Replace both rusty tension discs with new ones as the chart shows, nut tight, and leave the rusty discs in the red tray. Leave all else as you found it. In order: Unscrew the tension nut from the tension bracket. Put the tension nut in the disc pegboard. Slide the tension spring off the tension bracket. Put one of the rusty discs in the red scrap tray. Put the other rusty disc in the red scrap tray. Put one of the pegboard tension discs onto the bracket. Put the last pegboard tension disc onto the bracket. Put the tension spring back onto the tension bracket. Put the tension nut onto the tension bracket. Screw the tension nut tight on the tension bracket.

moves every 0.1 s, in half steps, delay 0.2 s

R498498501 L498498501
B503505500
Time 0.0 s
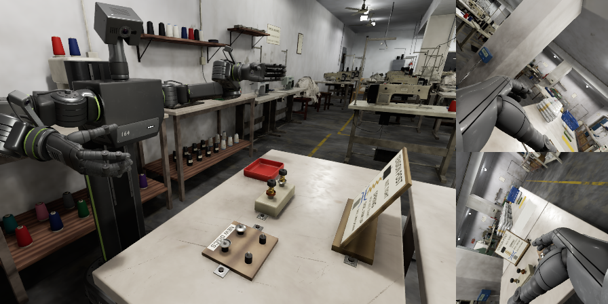C521 R450535360585493552551539423081t513490603i518589604m503590605r489590602l476588586e330526378 L538503456545500411411502455081t513510603i518411604m503410605r489410602l476412586e506528554

B510515500
B518527500
B522533500
B521531500
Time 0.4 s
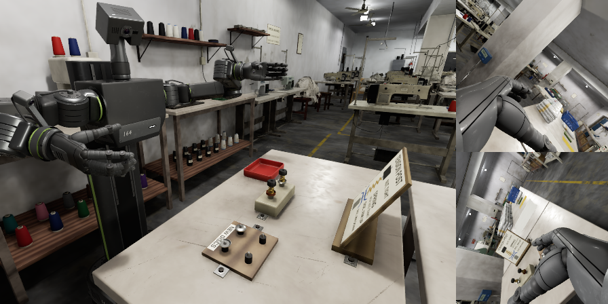C521 R453535361585493552551539423081t513490603i518589604m503590605r489590602l476588586e333526379 L541502457545500411411502455081t513510603i518411604m503410605r489410602l476412586e509528555

R500498503 B513520500
hold
L479490494
hold
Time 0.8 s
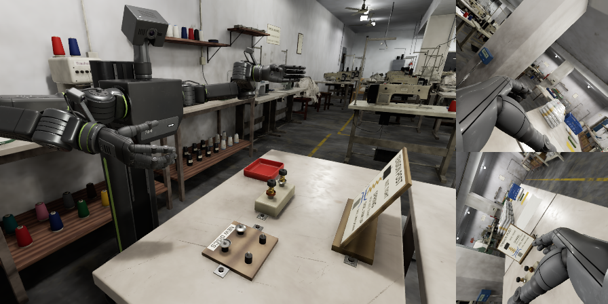C521 R469535369585494552550539423081t513490603i518589604m503590605r489590602l476588586e346526385 L557504464545500411411501455081t513510603i518411604m503410605r489410602l476412586e523528561

hold
hold
hold
hold
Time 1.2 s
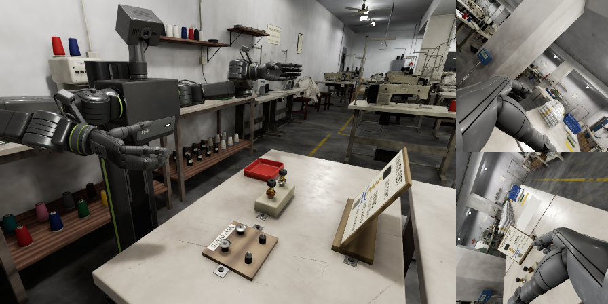C521 R466535367585493552551539423081t513490603i518589604m503590605r489590602l476588586e346526385 L554503463545500411411502455081t513510603i518411604m503410605r489410602l476412586e522528561

hold
hold
hold
hold
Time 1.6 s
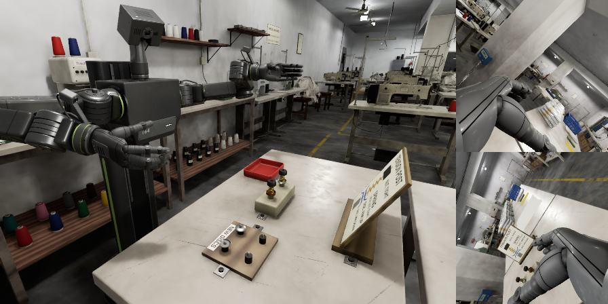C521 R466535368585493552551539423081t513490603i518589604m503590605r489590602l476588586e346526385 L554503463545500411411502455081t513510603i518411604m503410605r489410602l476412586e522528561

hold
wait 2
Ri498500500m500490501r500495501l500499500
Ri497500500m500463490r500472498l501485506
Ri496500500m501450470r501448478l504459500
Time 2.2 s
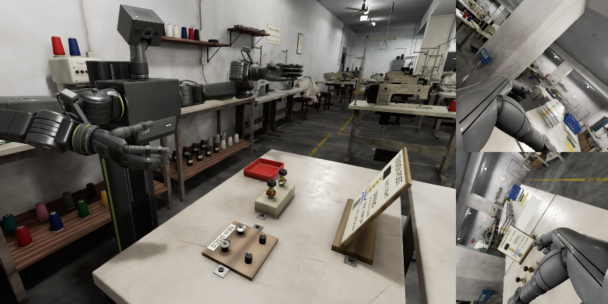C521 R466535368585493552550539423081t513490603i518589604m503590605r489590602l476588586e346526385 L554503463545500411411502455081t513510603i518411604m503410605r489410602l476412586e522528561

Ri497500500m502461461r502452460l506447479
Ri498500500m502482469r501473457l504461462
Rr501493473l501485466
Rm500498494r501499492l500499483
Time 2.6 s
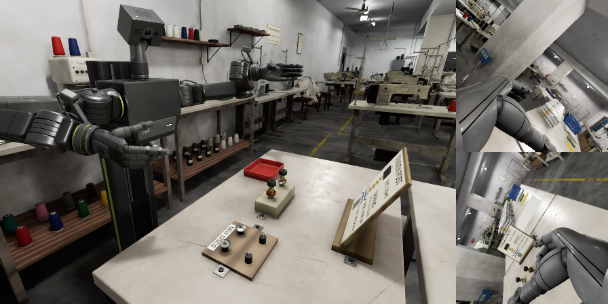C521 R466535368585493552550539423063t513490603i514589604m504541580r491541584l480548587e346526385 L554503463545500411411502455081t513510603i518411604m503410605r489410602l476412586e522528561

Rm500499496r500500498
R500500503r500500498l501500496
R508502509503496500500
R521506521504488502500l500500498
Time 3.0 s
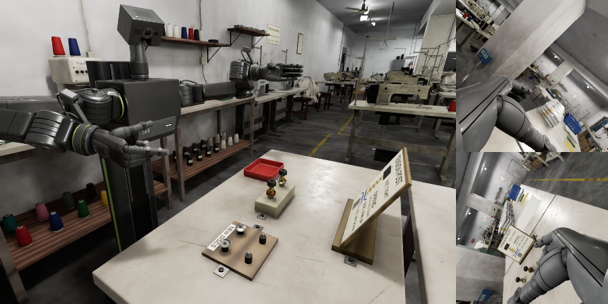C521 R466535368585493552550539423061t513489603i513589604m505536564r492534558l482533553e346526385 L554503463545500411411502455081t513510603i518411604m503410605r489410602l476412586e522528561

R540514537510478505500
R558520558512468508500e557530456
R576526579513458512500
R590530602511448519500e605536441
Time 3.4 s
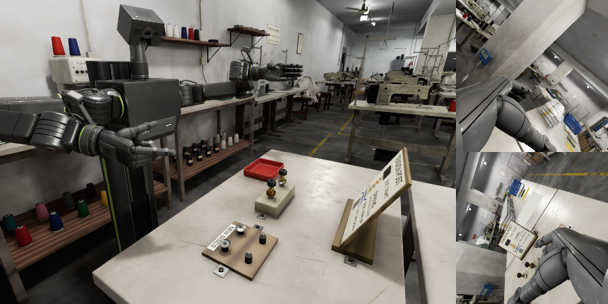C521 R469536371582493557554541427061t513489603i513589604m505536562r492534556l482533550e349528383 L554503463545500411411502455081t513510603i518411604m503410605r489410602l476412586e522528561

R600534625506442529500
R600538644499438538500e653516442
R595544653486436549500
R587548652472438559500
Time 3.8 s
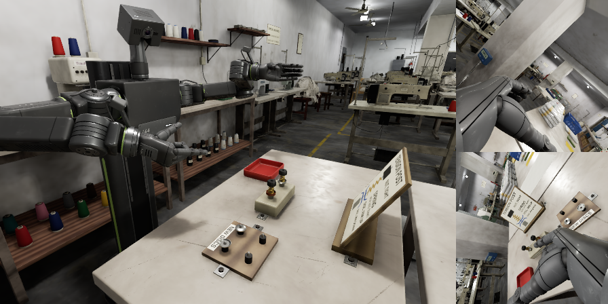C521 R483542387563495577567552448061t513489603i513589604m505536562r492534556l482533550e365534374 L554503463545500411411502455081t513510603i518411604m503410605r489410602l476412586e522528561

R572552641454446566500e692404493 Le499500498
R558552616437458568500e686366519
R544546581417472566500e671344548
R534534542405486561500e656350574
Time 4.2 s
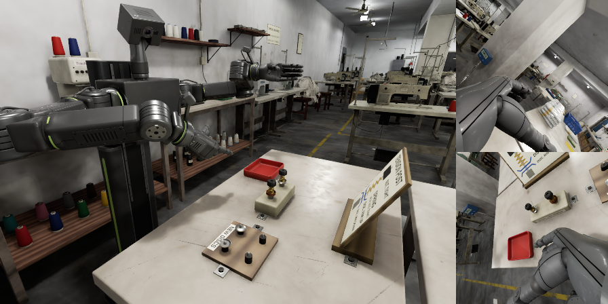C521 R498551413529520594564568466061t513489603i513589604m505536562r492534556l482533550e395531367 L555503463545500411411502455081t513510603i518411604m503410605r489410602l476412586e522528561

R529516506396500550500e633358594
R529494478394512539500e611366608
R529470460397520525500e589380616
R528450452404522514500e568396616
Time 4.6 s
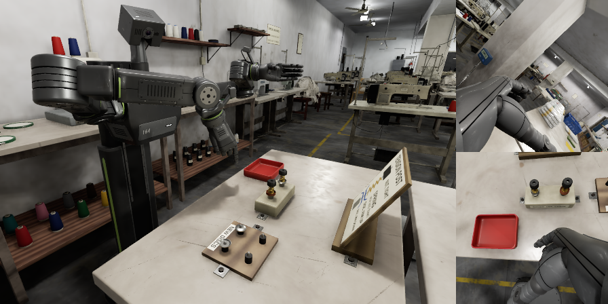C521 R504560422502569573545565438061t513489603i513589604m505536562r492534556l482533550e422506377 L555503463545500411411502455081t513510603i518411604m503410605r489410602l476412586e522527561

R523440454415522505500e550416607
R517438462431520499500e537436592
R512448471448516498500
R506464482466512497500
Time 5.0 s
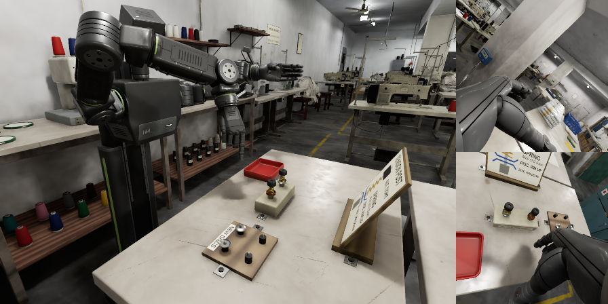C521 R509554413497597525529524407061t513489603i513589604m505536562r492534556l482533550e434488396 L555503463545500411411502455081t513510603i518411604m503410605r489410602l476412586e522527561

R502482490
R499492496493502498500
hold
hold
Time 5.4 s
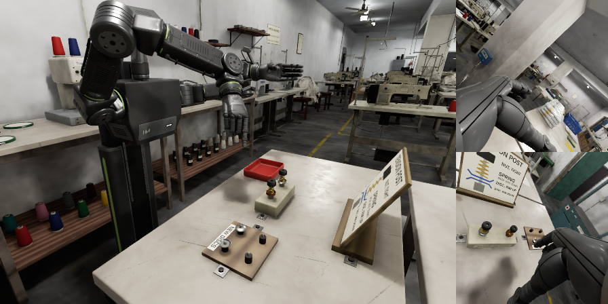C521 R511547408499600501521501402061t513489603i513589604m505536562r492534556l482533550e437482405 L555503464545500411411502455081t513510603i518411604m503410605r489410602l476412586e522527561

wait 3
R496500501
hold
hold
R496498501
hold
hold
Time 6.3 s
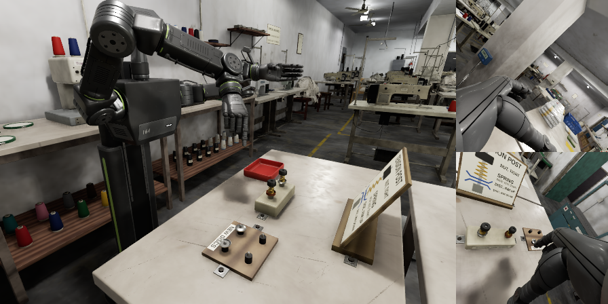C521 R511547408500600500522500402061t513489603i513589604m505536562r492534556l482533550e437481405 L555503463545500411411502455081t513510603i518411604m503410605r489410602l476412586e522527561

hold
R505500490t500505501i500495501e505500503
R511502480t500511501i500489501e508500509
R519502470t500511501i500489501e512500511
R525502462t500513500i500488500e515508508
R530504455t500512500i500487500
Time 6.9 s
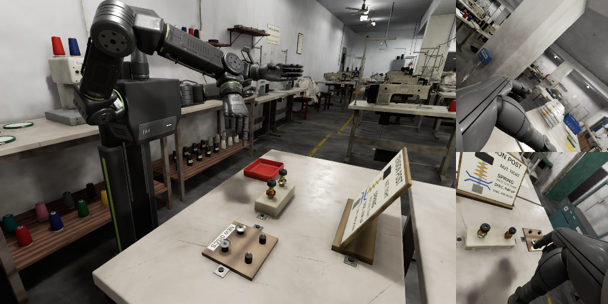C521 R511547407500600500522500402053t513494604i513583605m505536562r492534556l482533550e437481405 L555503463545500411411502455081t513510603i518411604m503410605r489410602l476412586e522527561

R535508452t500512500i500487500
R540512445t500504500i500495500
R543516439t501513499i501489499m500500499r500500499l501500499
R543520439t500499500i500498500m500501500l501500500
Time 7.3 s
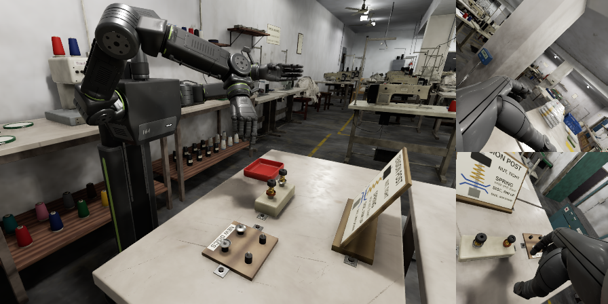C521 R517548400500600500522500402030t513509605i513568605m505536562r492534556l482533550e440483406 L555503464545500411411502455081t513510603i518411604m503410605r489410602l476412586e522528561

R541524441t500502500i500497500
R538528446t500506499i500493499
R533532453t501524494i502477493m500500498r500500498l500500498
R522532465t500501500i499500500m500499500r500500501l499500500
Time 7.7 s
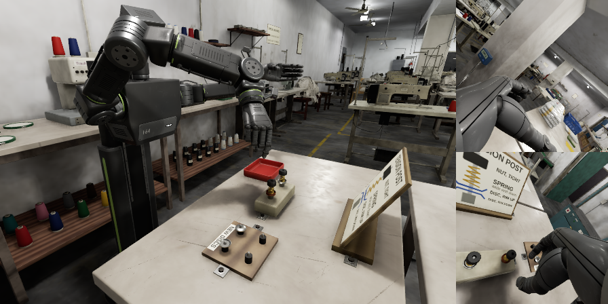C521 R524551390499600500522500402023t513514604i513562605m505537562r492534555l482533550e445490404 L555503463545500411411502455081t513510603i518411604m503410605r489410602l476412586e522527561

R514530477t499495501i499508502r500500501l500500501
R506526489m500500501l500500501
R503524495
R500518497i500502500
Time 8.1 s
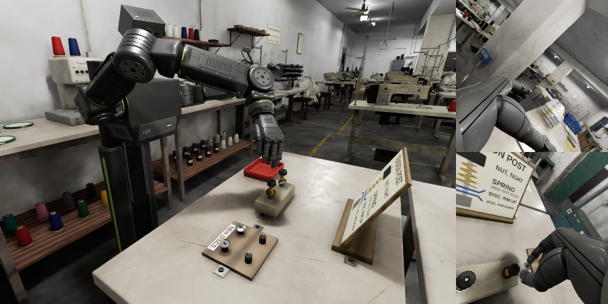C521 R529557383500600500522500402011t513522604i513555604m505536562r492534555l482533550e449496403 L555503463545500411411502455081t513510603i518411604m503410605r489410602l476412586e522527561

R499514498
hold
hold
hold
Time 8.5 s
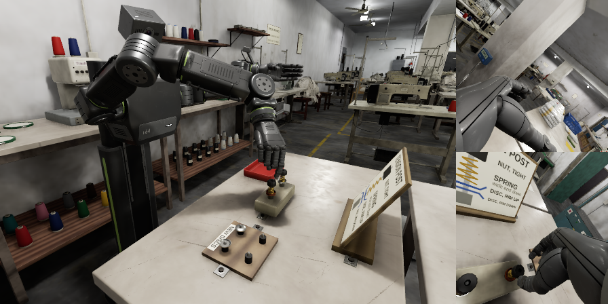C521 R530560383500600500522500402020t512517604i513561605m505537562r492534556l482533550e450498403 L555503463545500411411502455081t513510603i518411604m503410605r489410602l476412586e522527561

hold
R494518500
R494534500e504524486
R493540498e506532482
R496534498e504530483
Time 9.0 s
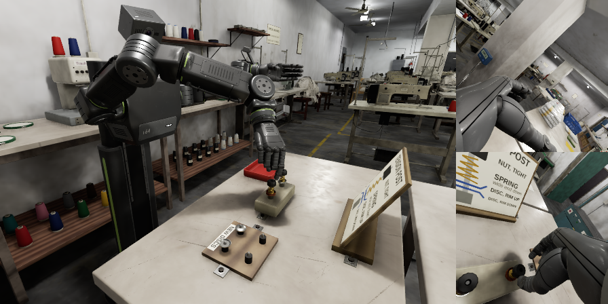C521 R530561383500600500522500402020t512517604i513562605m505537562r492534556l482533550e450499403 L555503463545500411411502455081t513510603i518411604m503410605r489410602l476412586e522527561

R496522498
R496510501502500499500
hold
hold
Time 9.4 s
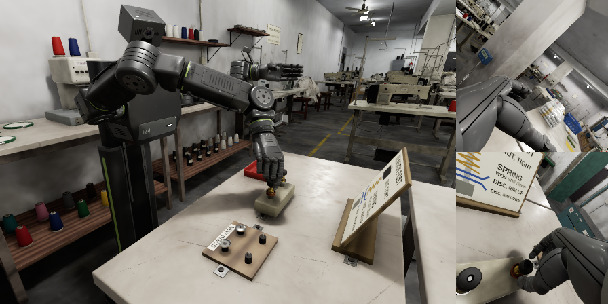C521 R530568382500600500522500402020t512517604i513562605m505537562r492534556l482533550e451503400 L555503463545500411411502455081t513510603i518411604m503410605r489410602l476412586e522527561

hold
Rt501503500i500497500
R499498498500498500500t501505500i500495500
Ri500495500
R497498500500496500500t500504500i500495500
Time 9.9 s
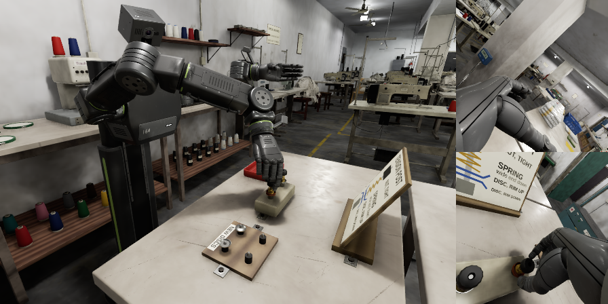C521 R530568383500600500522500402019t512517604i513561605m505537562r492534556l482533550e451503400 L555503463545500411411502455081t513510603i518411604m503410605r489410602l476412586e522527561

Rt500504500i500495500
R497498500500496500500i500495500
Rt500504500i500499500
R497498500500492500500t500505499i501493498
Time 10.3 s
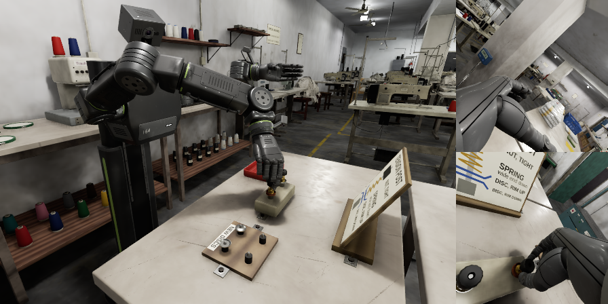C521 R530568382500600500523500403011t513522604i513556606m505537562r492534556l482533550e450503399 L555503463545500411411502455081t513510603i518411604m503410605r489410602l476412586e522527561

R497500500500468500500t501516495i503483494m500500498r500500498l500500498
R497500500500442500500t503526490i505473488m500500497l501500498e460508453
R497498500500418500500t503527488i505472486r500500497
R497498500502406499500t502520492i504478491m500500497l501501498
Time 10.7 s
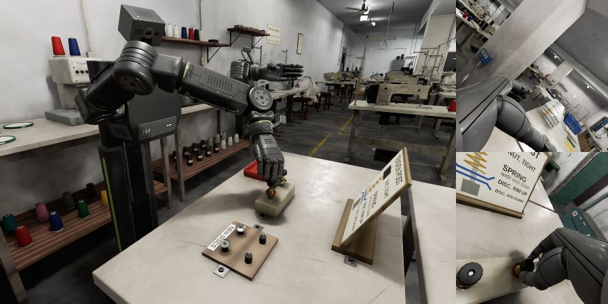C521 R530568382500600500529500404009t513524604i513554605m505537562r492534555l482533550e449502398 L555503463545500411411502455081t513510603i518411604m503410605r489410602l476412586e522527561

R496498501502400499500t501522491i504477490r500500498l501500498
R496498501500398497500t501524490i505475488m500500497r500500498
R496498501500398497500t501527488i506472486r500500498l500500498
R496498501500402497500m500500497r500500498l500500498
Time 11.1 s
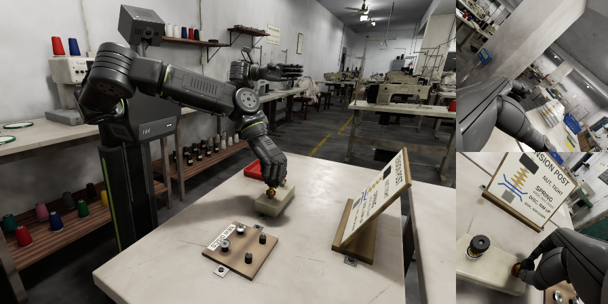C521 R530568382499600500572501431007t514526604i513553605m505537558r492534552l483533547e440504388 L555503463545500411411502455081t513510603i518411604m503410605r489410602l476412586e522527561

R497498500500430497500t502526489r500500498
Rm500500498r500500498l500500498
hold
R496498501m500501498r500501498l500501499
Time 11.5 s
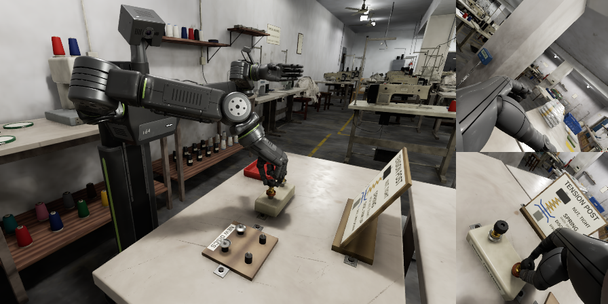C521 R530568382500600500598500479006t514526604i513553605m506537555r492533550l482533545e433511381 L555503463545500411411502455081t513510603i518411604m503410605r489410602l476412586e522527562

hold
Rt501523490i505474488l500501499
Rt500512496i502486495
Rt500499500i500499500m500499501r500499501l500499500
Ri500501500
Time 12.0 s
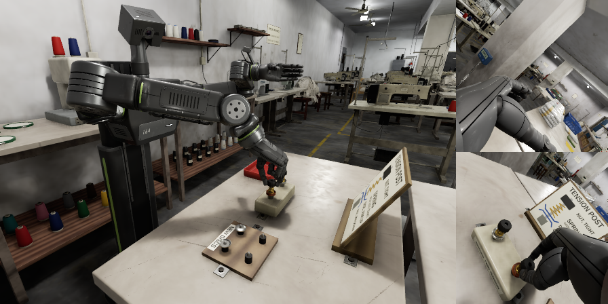C521 R530568382501600500599499485007t514526604i513553605m506538553r492534548l482534543e432512380 L555503463545500411411502455081t513510603i518411604m503410605r489410602l476412586e522527562

Rt500498500i500501500
Rt500498500i500501500
Rt500497500i500501500
Rt499492500i500508499m500500503r500500502l500500501
Rt499488500i501514499m500500505r500500503l500501503
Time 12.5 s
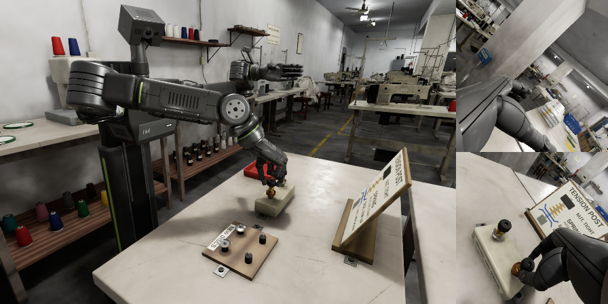C521 R530568382500600500599500484011t514524604i512557606m506537554r492533549l482533544e432512380 L555503463545500411411502455081t513510603i518411604m503410605r489410602l476412586e522527561

Ri500510500m500499506l500500504
Rm500500505r499501504
Rm500500504
Ri500499500r500500502l500500501
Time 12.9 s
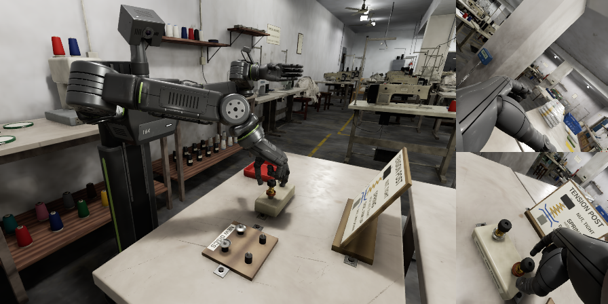C521 R530568382500600500599500484027t513513604i513568605m506536559r492533551l482533547e432512380 L555503463545500411411502455081t513510603i518411604m503410605r489410602l476412586e522527561

R508498493500506500500r500500502l500500501
R527498482500518500500l500500501
R537498473500528500500l501500501
R533498471500534500500l501500501
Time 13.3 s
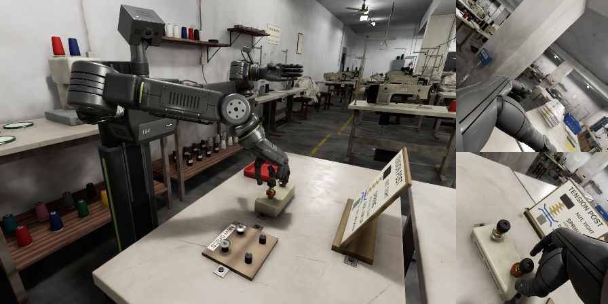C521 R530568382500600500598500483029t513511604i513568605m506537562r492534555l482533548e433512380 L555503463545500411411502455081t513510603i518411604m503410605r489410602l476412586e522527561

R523498475500538500500
R520498483499538498500t501504501l500500501
R518498493499538498500t502505501
R515496503499538498500t503506501
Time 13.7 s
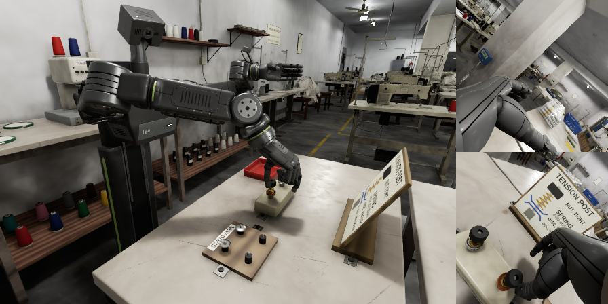C521 R536568377500600501593501464032t511507604i513568605m506537562r492534555l482533549e439513384 L554503463545500411411502455081t513510603i518411604m503410605r489410602l476412586e522527561

R511496509500538500500t505505501
R503498516498538501500t507503500e527482532
R494498518498536501500t507499500
R486498520497530500500t506495500
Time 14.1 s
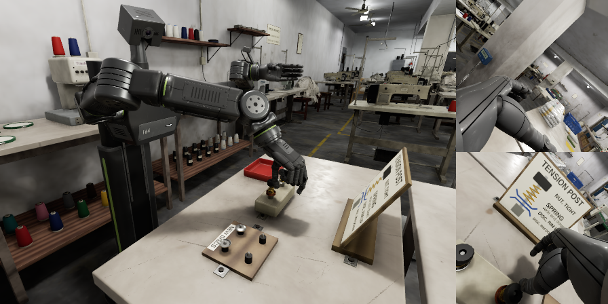C521 R538568376500600501583500445023t509516605i513568605m506537562r492534555l482533550e443511388 L555503463545500411411502455081t513510603i518411604m503410605r489410602l476412586e522527561

R480498517499520498500t503491501
R472500511t500491501
R472500501500504500500t497491500e484500485
R472500492t496493500e483508480
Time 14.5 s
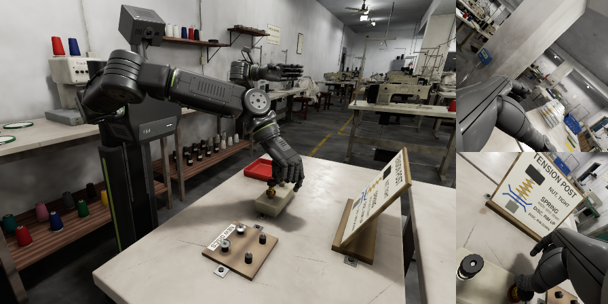C521 R537568380500600500573500432024t518515605i513568605m506537562r492534555l482533550e445507391 L555503464545500411411502455081t513510603i518411604m503410605r489410602l476412586e522527562

R477500486t494495499e484512482
R483498477t493499500
R493498474t493502500
R505498475t495505500
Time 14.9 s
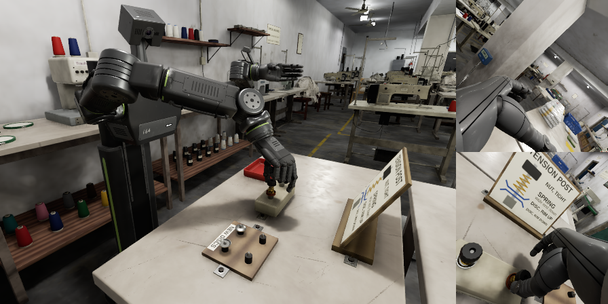C521 R533568379500600500572500431035t516505604i513568605m506537562r492534555l482533550e442507389 L555503464545500411411502455081t513510603i518411604m503410605r489410602l476412586e522527562

R513500481t497507500
R521498490t499508500
R521498500t501508500
R520498511t504506500
